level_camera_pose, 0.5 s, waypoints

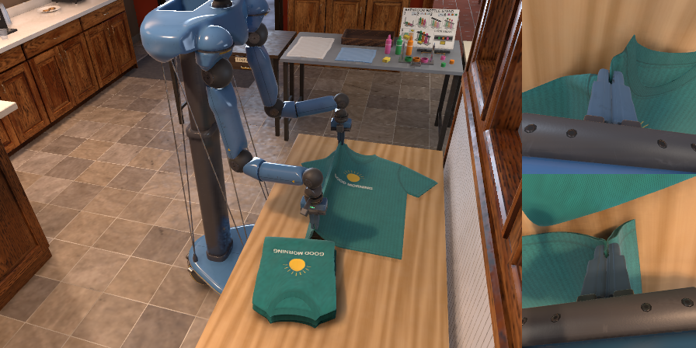R 160 1149 1248, 6 100 -2, -95 7 29, 4. L 354 1149 1855, 6 100 -2, 95 -6 -30, 4. Base. Camera 2034, -3 58 81, 100 4 0
R540787562506600498405507529004 L588787714506600498595494470004 B500500500

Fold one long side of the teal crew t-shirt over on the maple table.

R546775560514599496405514529000 L594775712514599496594486470005
